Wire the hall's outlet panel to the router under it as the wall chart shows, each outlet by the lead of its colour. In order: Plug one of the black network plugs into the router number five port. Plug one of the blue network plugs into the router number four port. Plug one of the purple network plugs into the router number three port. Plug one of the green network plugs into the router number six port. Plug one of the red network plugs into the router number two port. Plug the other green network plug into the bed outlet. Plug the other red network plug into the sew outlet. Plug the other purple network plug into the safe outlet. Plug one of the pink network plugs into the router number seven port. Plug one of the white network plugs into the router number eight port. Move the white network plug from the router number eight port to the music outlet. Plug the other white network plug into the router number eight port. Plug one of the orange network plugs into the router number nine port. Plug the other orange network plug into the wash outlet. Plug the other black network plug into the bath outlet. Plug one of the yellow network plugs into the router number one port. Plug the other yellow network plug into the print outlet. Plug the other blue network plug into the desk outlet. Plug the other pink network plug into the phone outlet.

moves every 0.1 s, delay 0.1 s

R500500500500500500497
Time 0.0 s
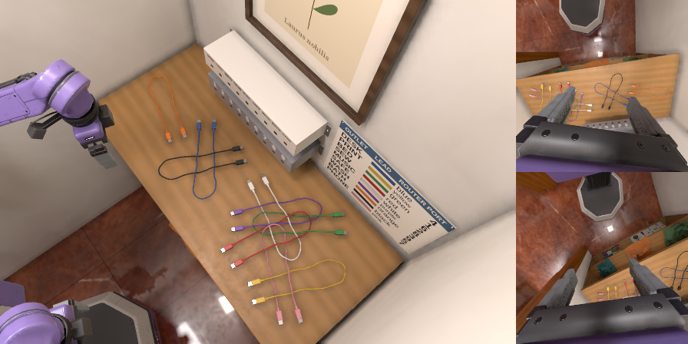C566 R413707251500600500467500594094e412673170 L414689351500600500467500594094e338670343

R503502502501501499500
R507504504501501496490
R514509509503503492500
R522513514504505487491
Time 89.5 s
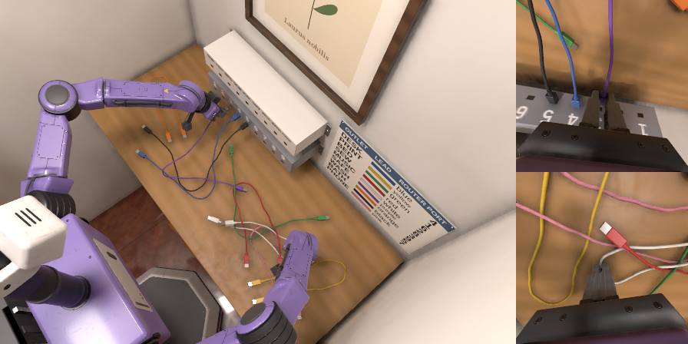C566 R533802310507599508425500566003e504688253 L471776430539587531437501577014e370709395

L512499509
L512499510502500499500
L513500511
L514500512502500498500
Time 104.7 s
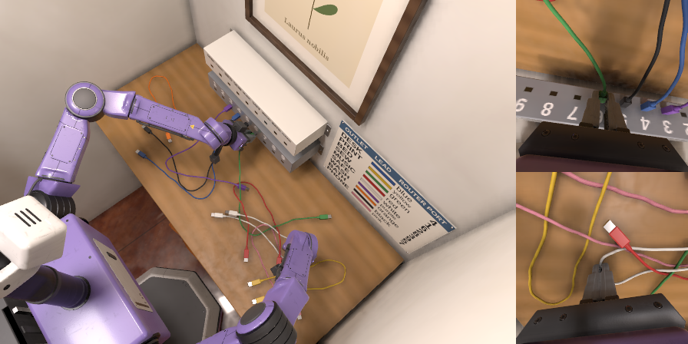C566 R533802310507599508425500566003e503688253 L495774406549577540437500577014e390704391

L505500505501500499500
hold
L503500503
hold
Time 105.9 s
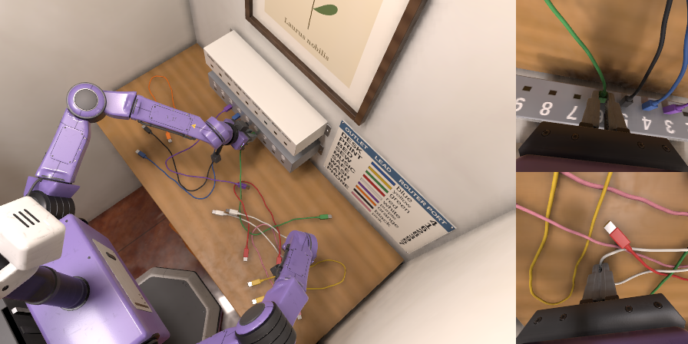C566 R533802310507599508425500566003e504688253 L496774406549577540437500577014e391704390

L513500511
L511500509
L510500509502500497500
L507500507502500498500
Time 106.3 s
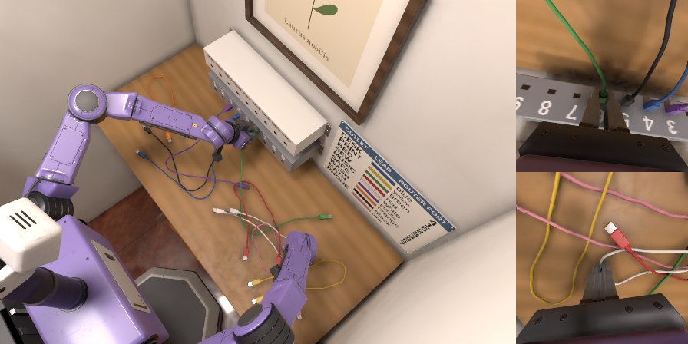C566 R532801310507599508425500566003e503688253 L497774407550577540437500577014e392705390

L503500504
L500499501501500499500e495502502
L498499499500500500500
L498499498
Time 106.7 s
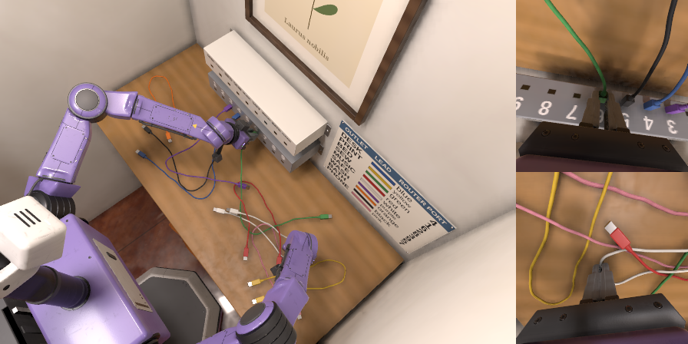C566 R533802310507599508425500566003e504688253 L497774407550576541437500578014e391704390

L498499498
hold
hold
hold
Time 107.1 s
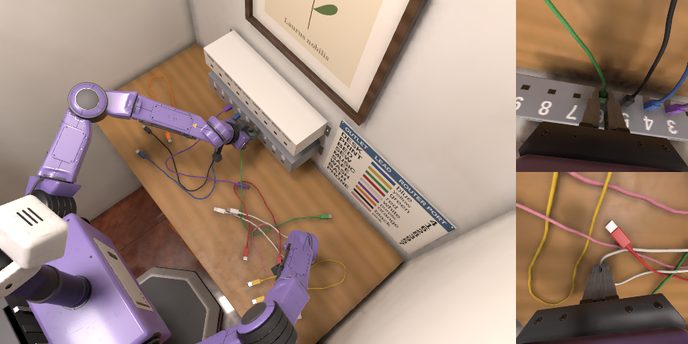C566 R534802310507599508425500566003e504688252 L497774407550577540437500578014e391705391

L498499498500500500509
hold
L498499498500500500513
hold
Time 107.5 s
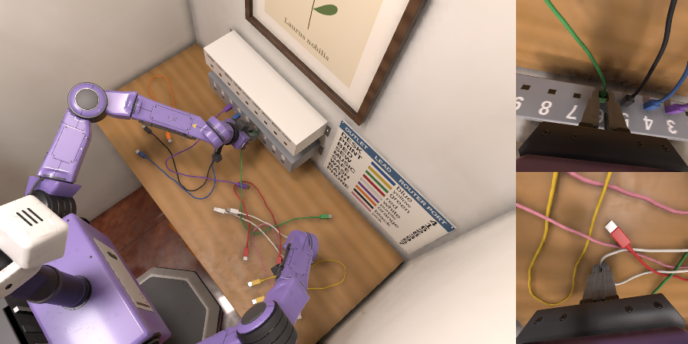C566 R533802310507599508425500566003e504688253 L497774407550576541437500578026e390705391

L499499499
L497496498
L494490495
L488481490
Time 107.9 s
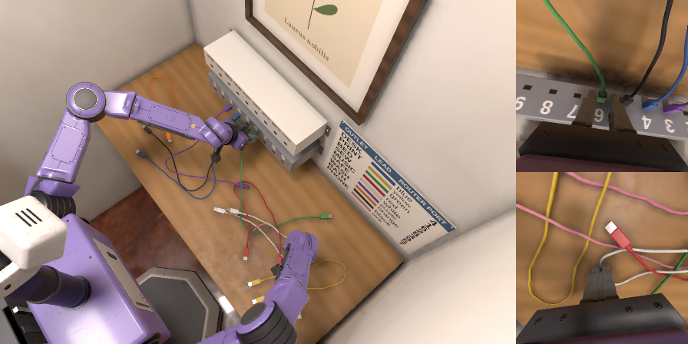C566 R533802310507599508425500566003e503688253 L496774406550577540437500578027e390704391

L483473485
L480471480500502500500
L481474475499506501500
L488484473499511501500e480497502
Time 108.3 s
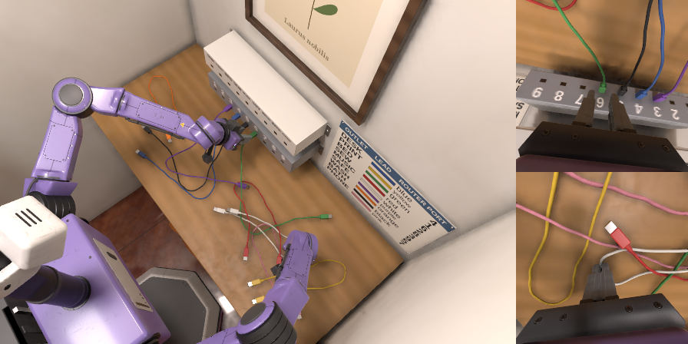C566 R533802310507599508425500566003e503688253 L490765401551576540438500578027e384700391

L495494472499516502500
L501503471499520502500
L504507471499522502500
L505508471499523501500
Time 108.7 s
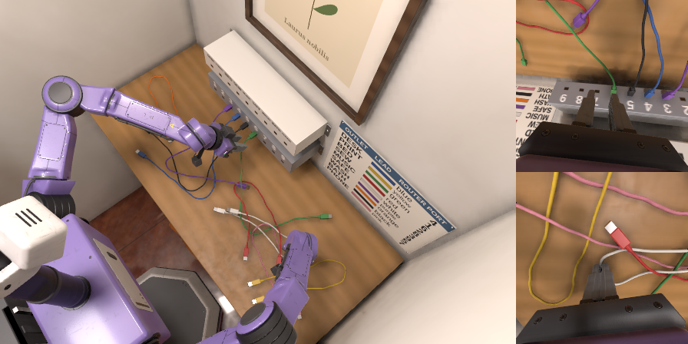C566 R533802310507599508425500566003e503688252 L488763391556578528455500589027e378699391

L504508471499523501500
L504507470499523501500
L504507470499523502503e501509503
L504507471500523502500e503510503
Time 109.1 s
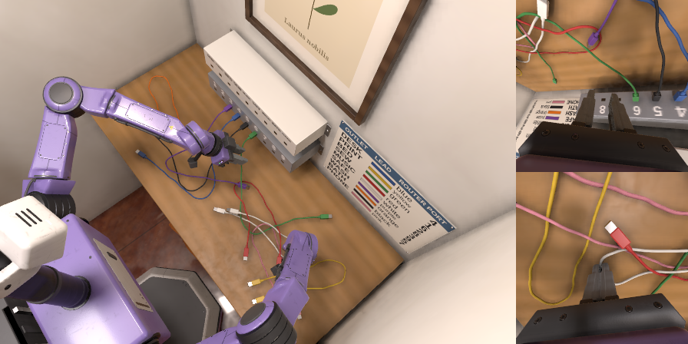C566 R533802310507599508425500566003e503688252 L490765380560579511481500598027e377702392

L504507471500523502500e504511503
L503508471500523501500
L503508470499523502500
L502507471500522501500
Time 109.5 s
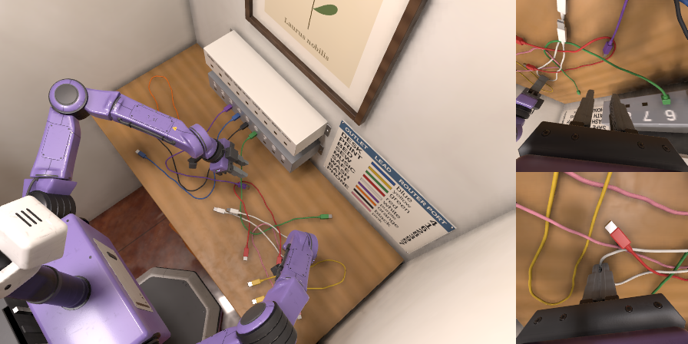C566 R533802310507599508425500566003e503688253 L491768370559580495509500600030e379705393

L502507471500522502500
L502508471500523501500
L502508471500523502500
L502508471500523501500
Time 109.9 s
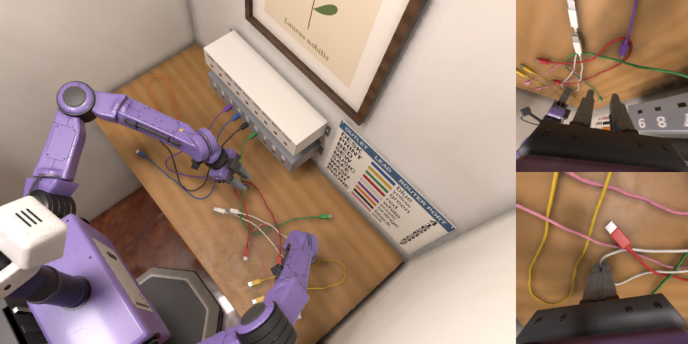C566 R533802310507599508425500566003e503688253 L492771360554582479536500593030e382708393

L502507472501523501500e516514499
L501507471501523501500e518514498
L501507472501523501500e519513497
L501507472501522501500e520512496
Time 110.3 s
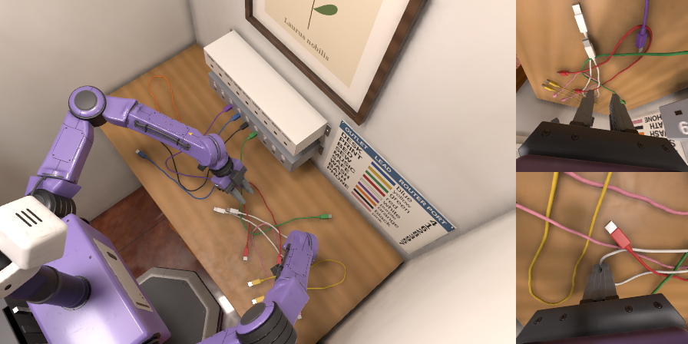C566 R533802310507599508425500566003e503688253 L492774350545583466561500579030e388712393

L501508473501522501503
L501508472501522501500
L501507472501523501500
L501507473501523501500
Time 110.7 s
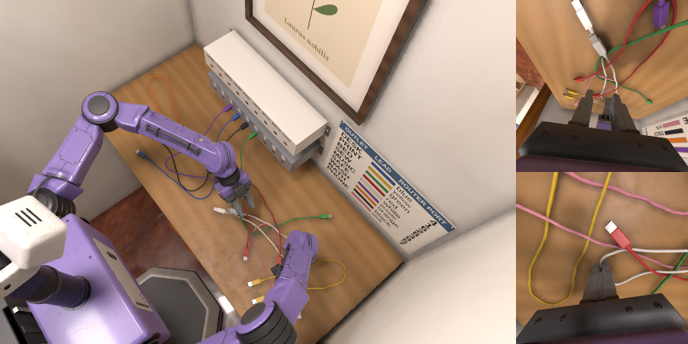C566 R533802310507599508425500566003e503688253 L492776340533584456580500560033e395716391

L501507473501523501500
L500508473501522501500
L500508473501522501500e525510487
L500507474502522501500e525512486
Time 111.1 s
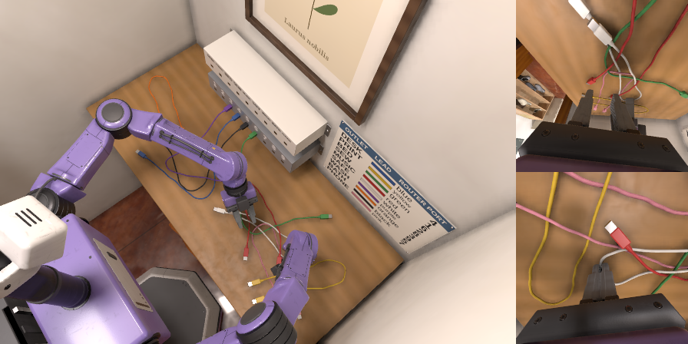C566 R533802310507599508425500566003e503688253 L492779330518585450594500535033e404719387

L500507474502522500500e526510484
L500508474502522500500e525509483
L500510475501522500500
L501513479501519500500
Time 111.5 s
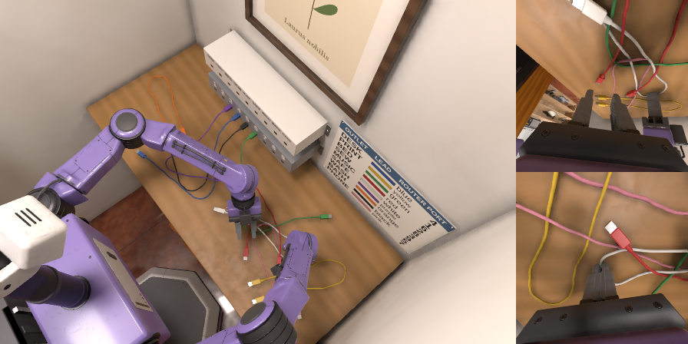C566 R533802310507599508425500566003e504688253 L492782321504586449600500508033e413723382

L501517484501514500500
L500518491501508500500
L500516496
L500510499
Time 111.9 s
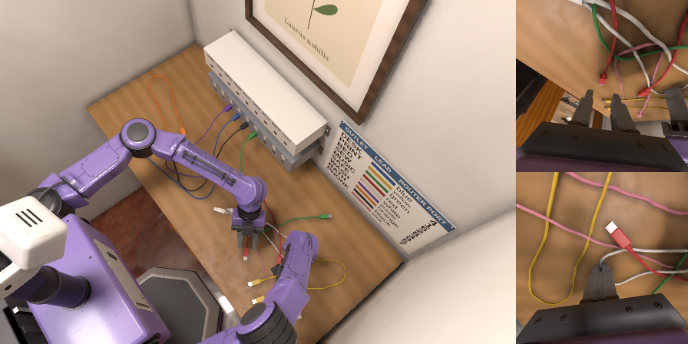C566 R533802310507599508425500566003e503688253 L493788316495587450600501491033e419726376

hold
L500502500
L500501500500501500500
hold
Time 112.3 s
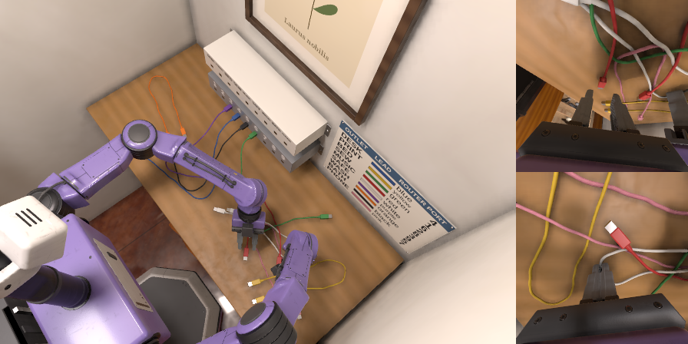C566 R533802310507599508425500566003e503688253 L493790316495587450600501491033e420727376

hold
hold
L499501499502500499500
L499503499505500499500
L498507498510501499500
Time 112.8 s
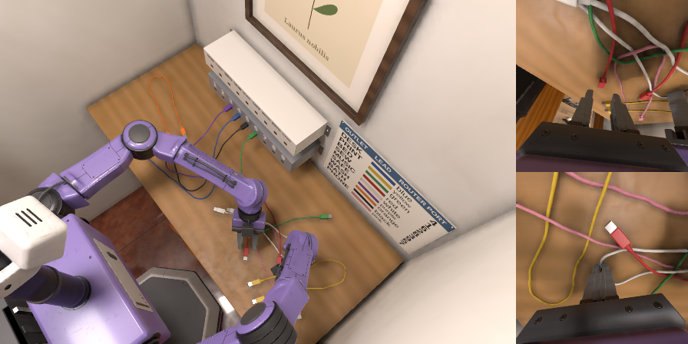C566 R533802310507599508425500566003e503688253 L493790316495587451600500490033e420727376

L498510497513502498500
L498514497514502498500
L499517498512502498500
Re500500500 L499521499e506505494
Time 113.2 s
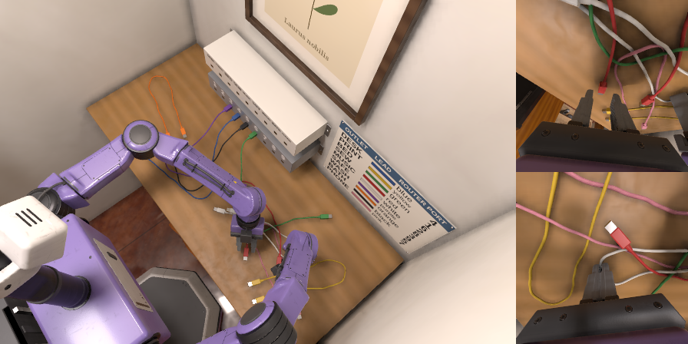C566 R533802310507599508425500566003e503688253 L492793315496593463599500489033e422724374

L499522500504500500500e502511497
L499518500e503511497
L500511500
hold
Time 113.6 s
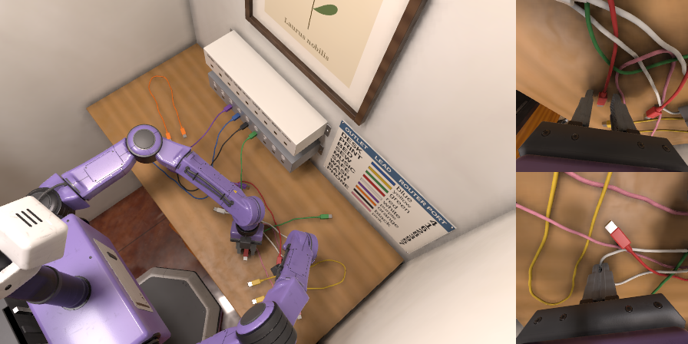C566 R533802310507599508425500566003e503688252 L492800314496595470599500488033e424726372

hold
L500500500
L500500500500500499467
hold
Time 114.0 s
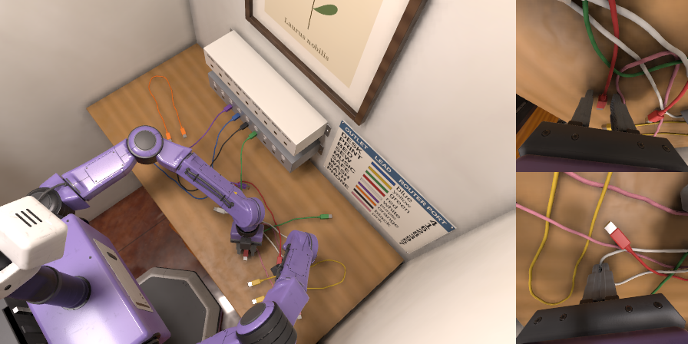C566 R533802310507599508425500566003e503688253 L492802314496595470599500488033e424727371

hold
hold
hold
hold
L500497500
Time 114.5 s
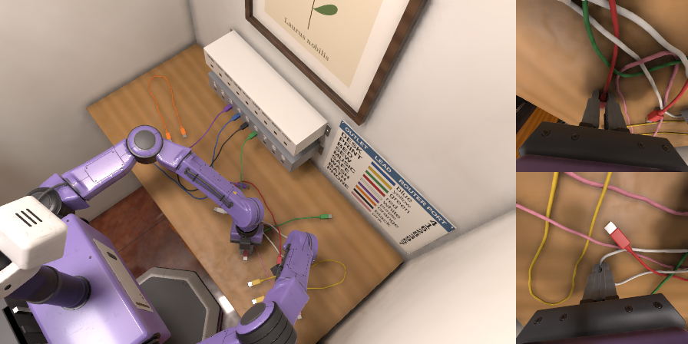C566 R533802310507599508425500566003e503688253 L492802314497595470599499488014e424727372

L500493500
L499484501
L498476503500498501500
L495473509499494501500
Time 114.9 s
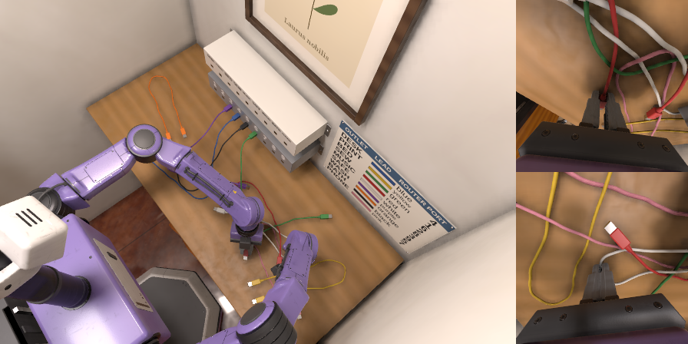C566 R533802310507599508425500566003e503688253 L492799315497595470599499488014e423725372

L492475516499489500500
L488481525498483500500e473488524
L485486531498480500500
L484490534498478500500
